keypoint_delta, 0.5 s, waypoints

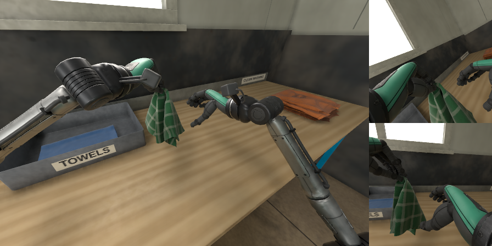R 26 224 422, -69 68 25, -9 -42 90, 73, tips 15 2 125, 21 91 125, 4 90 126, -13 91 122, -27 89 109. L -74 138 419, 30 72 62, -10 67 -73, 0, tips 17 -40 125, 20 -54 127, 4 -49 126, -13 -47 122, -27 -49 109. Base. Head 0 20. Camera 444, 0 53 85, 100 0 0

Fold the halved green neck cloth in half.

R500500500500502496500498504t500499499i500500500m501500500r500499500l499504499 L500500500t500480493i500516494m500505498r500500500l500500500 E500500
